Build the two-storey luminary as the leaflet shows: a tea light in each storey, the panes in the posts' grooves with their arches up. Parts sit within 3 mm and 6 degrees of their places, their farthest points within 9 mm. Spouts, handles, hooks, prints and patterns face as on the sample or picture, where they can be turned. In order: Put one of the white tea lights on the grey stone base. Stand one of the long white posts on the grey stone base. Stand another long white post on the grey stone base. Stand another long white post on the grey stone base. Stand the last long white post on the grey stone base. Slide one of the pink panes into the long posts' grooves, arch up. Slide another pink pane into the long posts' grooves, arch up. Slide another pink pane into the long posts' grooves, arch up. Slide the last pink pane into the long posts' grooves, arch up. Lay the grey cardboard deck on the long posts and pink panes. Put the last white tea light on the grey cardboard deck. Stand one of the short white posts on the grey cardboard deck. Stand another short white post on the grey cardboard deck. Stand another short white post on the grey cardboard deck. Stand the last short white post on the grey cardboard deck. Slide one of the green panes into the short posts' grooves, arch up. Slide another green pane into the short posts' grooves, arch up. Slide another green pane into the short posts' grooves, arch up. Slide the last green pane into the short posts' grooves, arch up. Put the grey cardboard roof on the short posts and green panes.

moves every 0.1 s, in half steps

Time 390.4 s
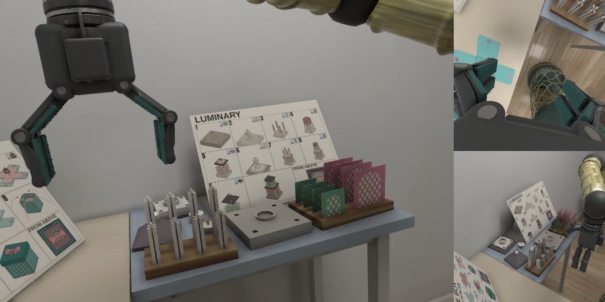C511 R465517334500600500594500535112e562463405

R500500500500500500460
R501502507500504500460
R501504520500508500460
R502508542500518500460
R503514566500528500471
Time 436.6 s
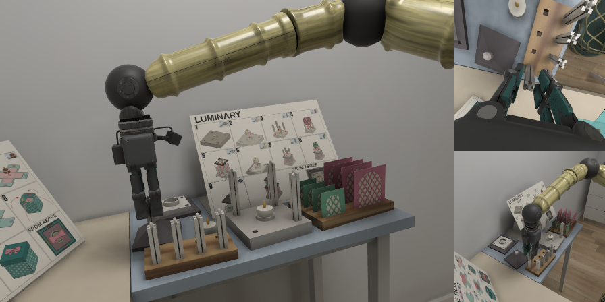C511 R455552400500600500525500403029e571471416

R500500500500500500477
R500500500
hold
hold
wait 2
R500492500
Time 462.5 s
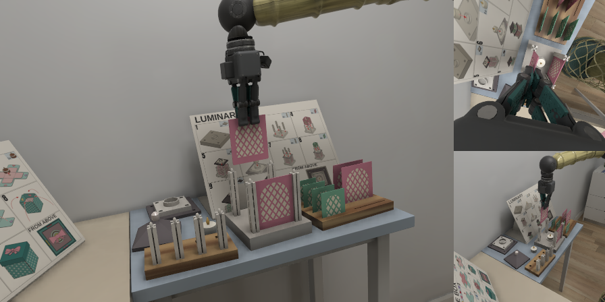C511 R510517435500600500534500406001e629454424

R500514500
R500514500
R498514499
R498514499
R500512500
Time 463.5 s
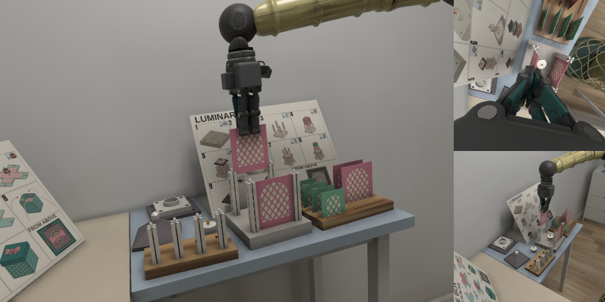C511 R510523435500600500534500406001e629456425

R500526500
R500544500
R501558498
R501566498
R500564500
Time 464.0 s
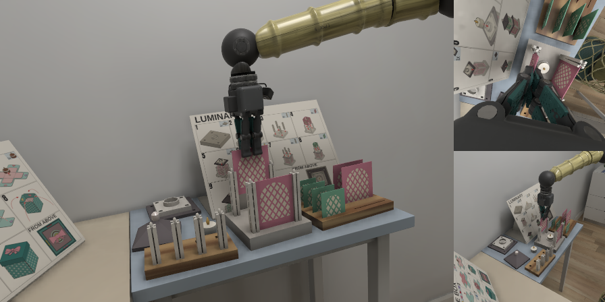C511 R510537435500600500534500406001e628461428

R500558500
R500550500
R500536500
R500522500
R501510498
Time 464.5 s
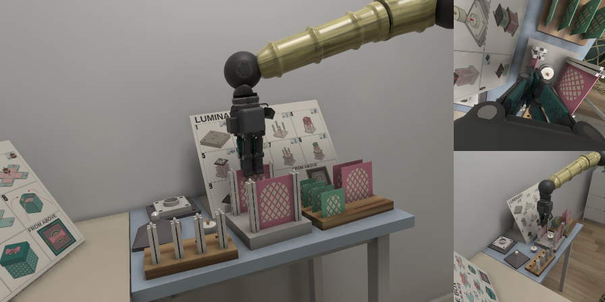C511 R510548435500600500534500406001e627466430

R499504497
hold
R500502500500498500500
hold
hold
R498502499500500500510
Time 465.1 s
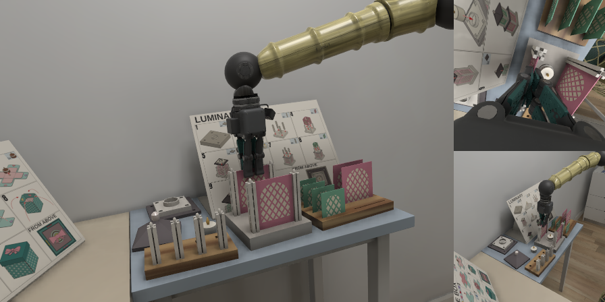C511 R510548435500600500535500406001e627466430

hold
hold
R500498500
hold
hold
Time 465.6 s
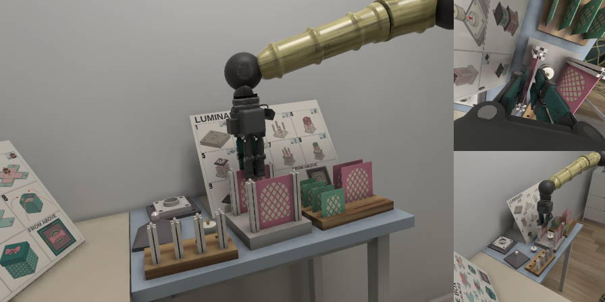C511 R510548435500600500535500406016e627466430

hold
R500488500
R500474500
R503454499
R511442500500500500504
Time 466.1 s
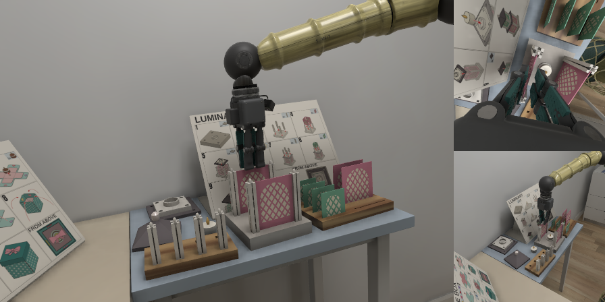C511 R510541435500600500535500406016e628464429

R534456507
R560478512
R582496516
R595504517
R601506517
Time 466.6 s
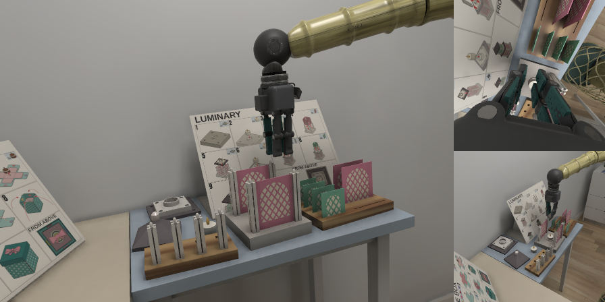C511 R531537439499600500535501406020e646462427

R603506518e599518491
R601506517e598522488
R600508519
R602506520
R601506518
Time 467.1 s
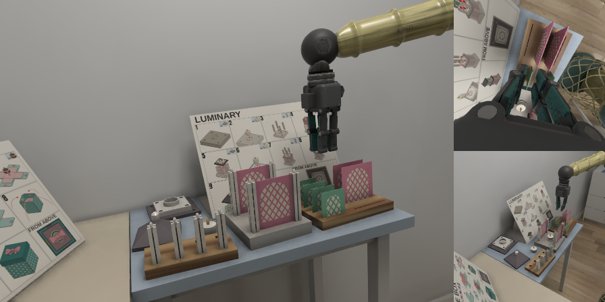C511 R559539444499600500535501406020e674468423

R587508514
R568512513
R539518510
R516522502
R503514499
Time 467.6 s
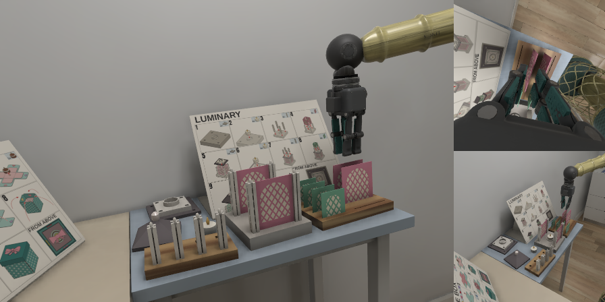C511 R572544446499600500535500406020e688472419

hold
hold
hold
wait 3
R498510499
R498520499
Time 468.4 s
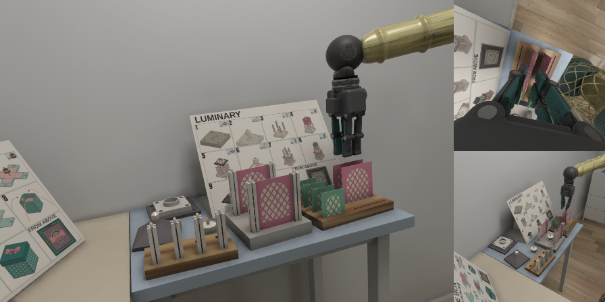C511 R572544446499600500535500406020e688473419

R500534500
R500540500
R498534499
R498522499
R500512500
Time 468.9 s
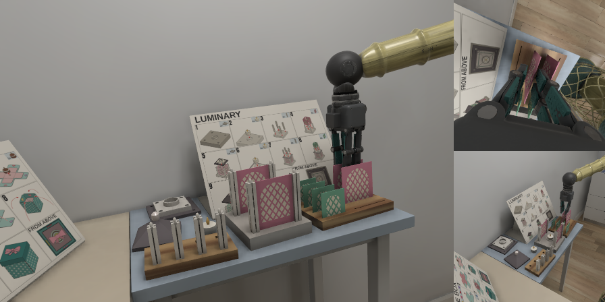C511 R572553446499600500535500406020e687476421

Re503510503
hold
hold
hold
R499500497500500500480
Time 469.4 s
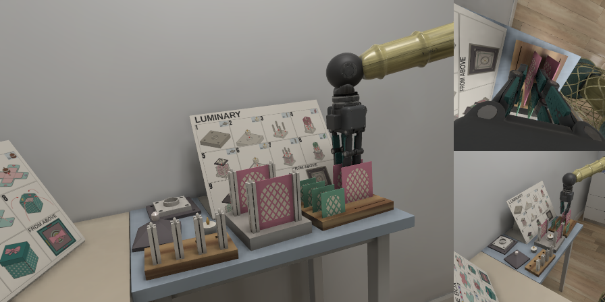C511 R572554447499600500535500406020e688477422

hold
hold
hold
hold
hold
R500490500
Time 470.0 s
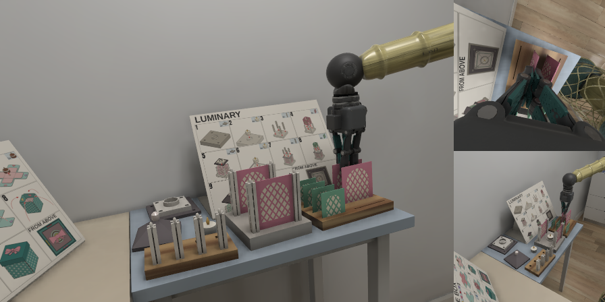C511 R572554446499600500535500406001e688477422

R501480498
R501474498
R499472497
R498460499
R498446499
